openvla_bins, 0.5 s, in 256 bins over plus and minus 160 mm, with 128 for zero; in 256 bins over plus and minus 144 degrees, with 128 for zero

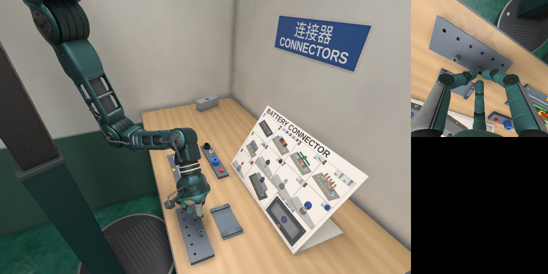R -33 234 663, 3 83 56, -35 -52 78, 13, tips 0 -15 152, 12 7 152, -13 8 152. Base. Camera 1432, -2 -83 -56

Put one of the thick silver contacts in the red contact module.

127 140 135 128 128 128 29 128 127 128 129 128 128 127 128 128 128 128 128
